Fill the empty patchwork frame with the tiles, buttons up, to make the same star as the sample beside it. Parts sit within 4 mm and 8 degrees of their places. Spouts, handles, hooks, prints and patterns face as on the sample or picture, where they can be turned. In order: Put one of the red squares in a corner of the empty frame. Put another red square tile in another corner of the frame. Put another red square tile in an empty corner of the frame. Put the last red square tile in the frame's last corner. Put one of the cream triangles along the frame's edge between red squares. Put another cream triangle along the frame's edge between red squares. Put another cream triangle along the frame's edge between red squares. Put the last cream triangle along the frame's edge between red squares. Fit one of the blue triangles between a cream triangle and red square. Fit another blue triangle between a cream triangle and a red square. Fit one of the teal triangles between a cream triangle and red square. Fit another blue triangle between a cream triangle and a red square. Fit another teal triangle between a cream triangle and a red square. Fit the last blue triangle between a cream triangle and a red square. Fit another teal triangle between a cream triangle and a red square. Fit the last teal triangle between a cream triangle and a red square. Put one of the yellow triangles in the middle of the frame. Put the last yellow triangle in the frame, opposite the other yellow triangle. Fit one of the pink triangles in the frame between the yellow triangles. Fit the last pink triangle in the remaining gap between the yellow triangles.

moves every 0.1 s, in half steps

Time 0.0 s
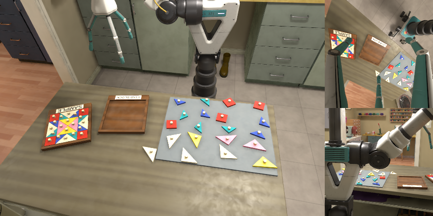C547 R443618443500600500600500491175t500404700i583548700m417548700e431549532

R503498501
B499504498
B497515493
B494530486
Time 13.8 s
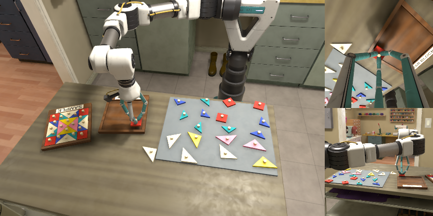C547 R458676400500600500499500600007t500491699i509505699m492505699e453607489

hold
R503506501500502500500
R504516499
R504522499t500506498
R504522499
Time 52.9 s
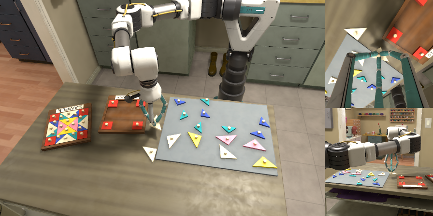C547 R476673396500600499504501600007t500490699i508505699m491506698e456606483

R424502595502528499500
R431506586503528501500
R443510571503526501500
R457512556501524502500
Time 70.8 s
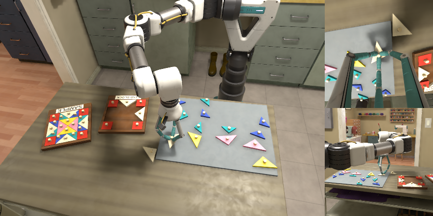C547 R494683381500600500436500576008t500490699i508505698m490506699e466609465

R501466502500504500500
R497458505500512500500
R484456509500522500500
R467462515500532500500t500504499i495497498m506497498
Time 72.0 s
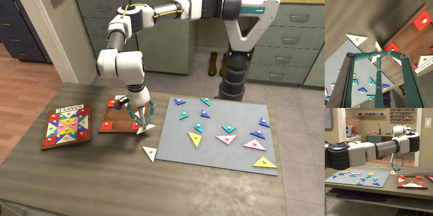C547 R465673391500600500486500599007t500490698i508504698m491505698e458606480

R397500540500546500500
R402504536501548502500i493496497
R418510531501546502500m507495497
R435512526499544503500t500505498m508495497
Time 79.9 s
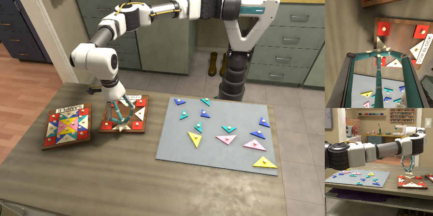C547 R443673399500600500550500587007t500490699i508505698m491505698e455607486

R411502599501528502500
R418506590501528502500
R432510575500526500500
R447512557502524499500
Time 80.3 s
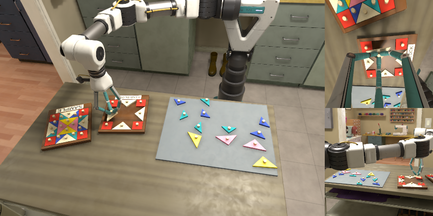C547 R430674413500600500563500578007t500490699i508505698m491505698e450608499

R464510539502518499500
R479508526501514502500
hold
R498500507
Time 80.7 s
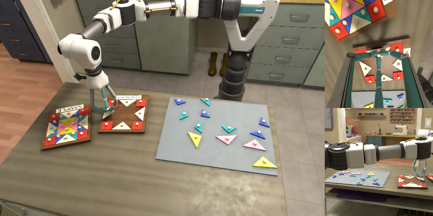C547 R426676417500600500568500573007t500490699i508505698m491505698e449609503

hold
R501496502500500500500
hold
hold
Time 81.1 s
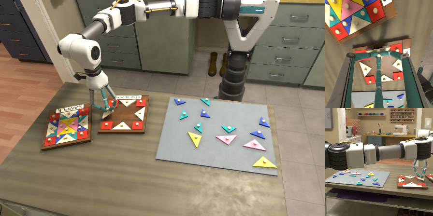C547 R426676417500600500568500573007t500490699i508505698m491505698e449609503

R504506501
R504514501
R503520503
R503522503
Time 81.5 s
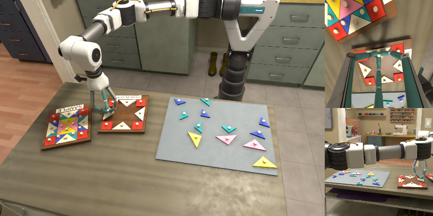C547 R426678417500600500568500573007t500490699i508505698m491505698e449609503

R501518504
R501514504
R501508502
R501504502
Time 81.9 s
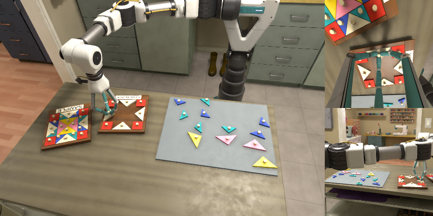C547 R425681417500600500568500573007t500490699i508505698m491505698e449610504

hold
hold
hold
R503498501t500504499i494498498m506497498
Rt500501499i498499499m502499499
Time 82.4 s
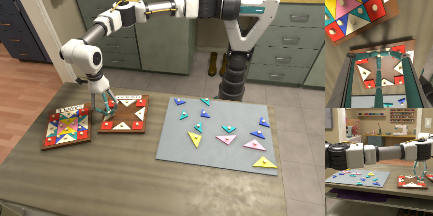C547 R425681417500600500568500573007t500490699i508505698m491505698e449611504

Rt500499500i501500500m499500500
Rt500498500i501500500m499500500
Rt500498500i502501500m499501500
Rm499501500
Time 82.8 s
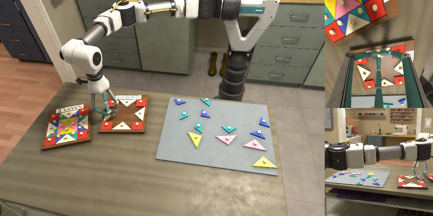C547 R425681417500600500568500573012t500488698i510506699m489506699e449611504

Rt500499500
Rt500499500
R503490503t500493501i506503501m494503501
R503480503t500488501i510506501m490506501
R505468503i509505501
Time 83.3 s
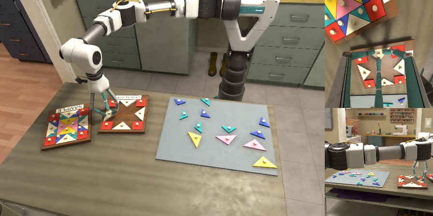C547 R425680417500600500568500573031t500477699i519511699m481511700e449610504

R510460499t500495500m495503500
R526458496i502501500
R550462492
R577470485
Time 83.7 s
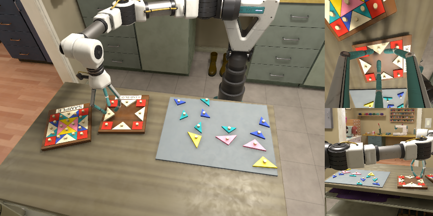C547 R430674416500600500568500573037t500475699i522513700m478513699e449609503

R605478480
R627486475e504492482
R642490472
R648494470
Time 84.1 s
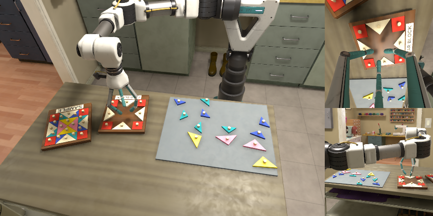C547 R449672412499600500568500573038t500475699i522513700m478513699e450608501

R652496469
R650498469
R653498471
R653498471e521492443
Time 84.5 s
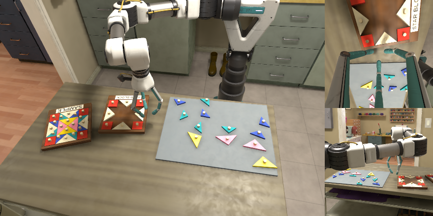C547 R473672406499600500568500573038t500475699i522513700m478513699e452607493

R653498471e526488437
R650496469
R650498469
R650498469
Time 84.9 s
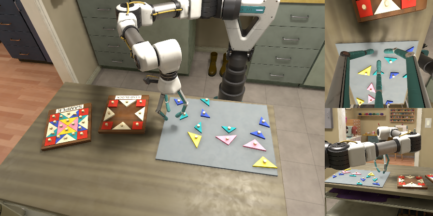C547 R497672401499600500568500573038t500475699i522513700m478513699e457605481

R653498471
R653496471
R651496471e560488415
R650498469
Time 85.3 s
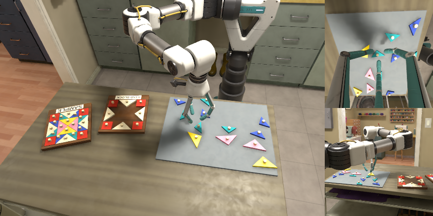C547 R521672396500600501568500573038t500475699i522513700m478513699e466603467

R650498469
R652496469
R653498471
R651498471
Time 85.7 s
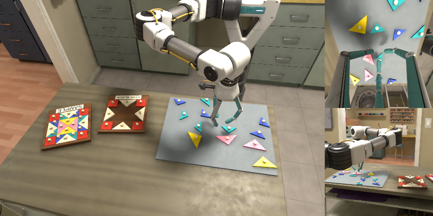C547 R545672390500600501568500573038t500475699i522513700m478513699e479602452

R651498471
R644504471
R634514473
R617522478
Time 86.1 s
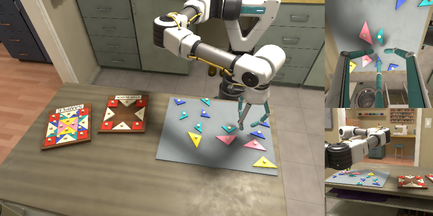C547 R568673385500600501568499573038t500475699i522513700m478513699e496602440

R595528481
R572526487
R548522493
R528514497
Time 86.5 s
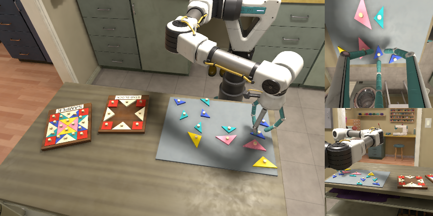C547 R579678383500600501568500573038t500475699i522513700m478513699e507604434

R515508499
hold
hold
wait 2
R503508501t500505500i495497500m505497500
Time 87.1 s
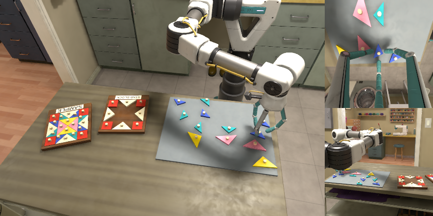C547 R580679383500600501568500573038t500475699i522513700m478513699e508605434

R503516501t500511500i490494500m510494500
R503522501t500512500i489494500m510494500
R503518501t500501500i498499500m502499500
Rt500505498i493496497m507496497
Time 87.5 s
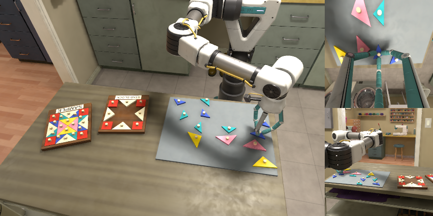C547 R580682383500600501568499573015t500486699i512507700m488507700e508606434

Rt500503500i497498500m502499500
Ri497498501m503498501
Rt500499500i501500500m499500500
Rt500503498i495497497m505497497
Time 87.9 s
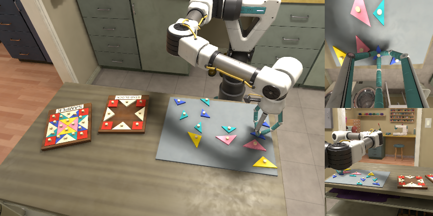C547 R580682383500600501568500573010t500488699i509505700m490506699e508607434

Rt500506497i491495496m509495496
Ri492496497m508496497
Ri492496497
Rt500505499m507496498
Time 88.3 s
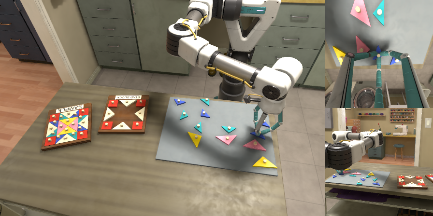C547 R580682383500600501568500573007t500489698i508505698m491505698e508607434

hold
R503492501i493495497
R503480501
R499468503498502501500
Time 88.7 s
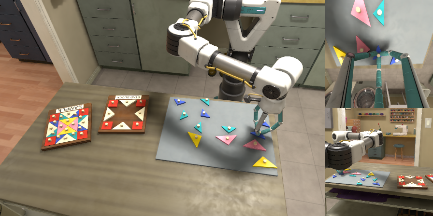C547 R580682383500600501568500573007t500489698i508504698m491505698e508606434

R495458504e492474507
R480456509500504500500
R456460514500504500500
R430468523500506500500
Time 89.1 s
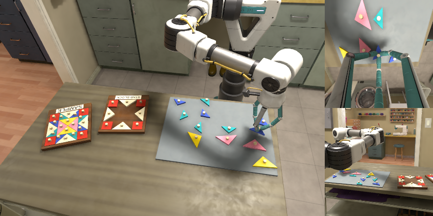C547 R577675384500600500570500572007t500489698i508504698m492505698e505602435

R402476528500506500500
R381484535500506500500
R368492539500506500500
R362496541502506499500
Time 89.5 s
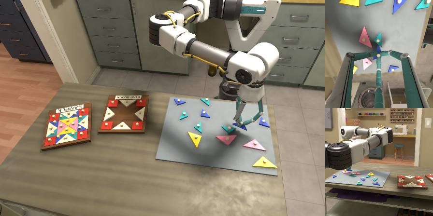C547 R559673388500600499572500569007t500489698i508504698m492505698e490601444

R360498542503506501500
R358498543503506501500
R358498543501506502500
R358498543501506502500e412504598
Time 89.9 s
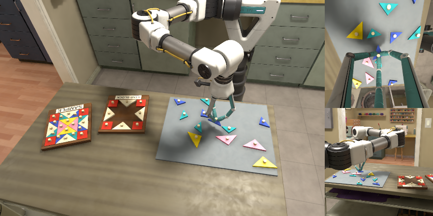C547 R536673395501600500574500567007t500489698i508504698m492505698e473603458

R360498542501506502500i493496497m507495497
R360498542501506502500
R360496542500506500500
R358496541500508500500
